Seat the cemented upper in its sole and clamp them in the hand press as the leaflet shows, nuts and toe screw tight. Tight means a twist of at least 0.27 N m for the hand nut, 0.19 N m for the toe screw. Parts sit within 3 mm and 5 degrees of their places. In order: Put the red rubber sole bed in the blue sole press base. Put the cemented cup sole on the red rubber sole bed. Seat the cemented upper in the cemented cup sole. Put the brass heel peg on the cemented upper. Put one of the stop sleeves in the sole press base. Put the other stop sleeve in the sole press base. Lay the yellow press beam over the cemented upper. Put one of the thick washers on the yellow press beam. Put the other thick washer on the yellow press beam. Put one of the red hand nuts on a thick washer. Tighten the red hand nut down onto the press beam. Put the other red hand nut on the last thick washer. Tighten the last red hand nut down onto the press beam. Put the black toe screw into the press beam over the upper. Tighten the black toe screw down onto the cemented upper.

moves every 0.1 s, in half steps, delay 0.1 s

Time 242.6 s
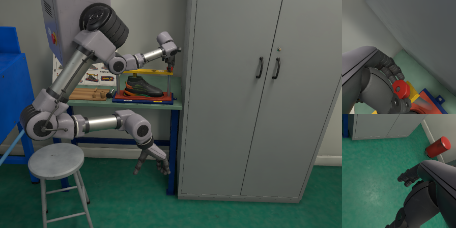C531 R487704479480595478580529552096t515488623i526605624m505606625r484606622l460602603e406629444 L507677675501600500481500402034t515478624i523430625m505428625r489460566l473463559e438643601

Lt500496500i500502500m500499500
L500502500499502502500i500502499m500502499
L500502500499536502500t502481495i499509497m500509497r500500498l500500499
L498502499500580500500t503469489i499517495m500516494r500500497l500500497
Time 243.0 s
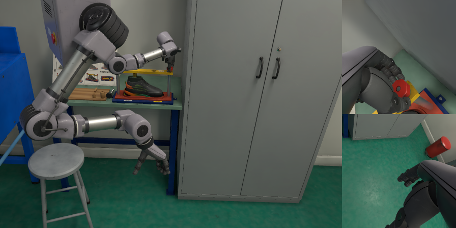C531 R487704479480595478580529552096t515488623i526605624m505606625r484606622l460602603e406629444 L507677675500600500478500402031t515476624i522431625m505429625r489460566l473463559e439643601

L497502498500608500500t503467487i499517495m500517494
L497500500500616500500t503465485i499518494m500518493r500500497
L497500500500616500500r500500497l500500498
L497500500498616499500l500500498
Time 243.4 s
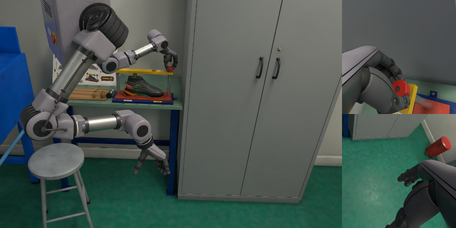C531 R487704479480595478580529552096t515488623i526605624m505606625r484606622l460602603e406629444 L506677675499600500419499442027t515474624i522433625m505431624r489460562l473463556e428645608

L498500503498618499500r500500497l500500498
L499500504498616499500t504465485l500499498
L499500504498616499500
L501500506498614499500i499517495r500499498l500499498
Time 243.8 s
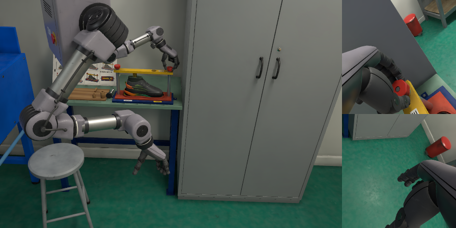C531 R486704479480595478580529552096t515488623i526605624m505606625r484606622l460602603e406629444 L506677675499600500402499519027t516474624i522434624m505431624r489460559l473462554e425638624

L502500504498594499500
L503498502498568499500
L503500502500554500500t501465485r500499499l500499499
L505500504500550500500
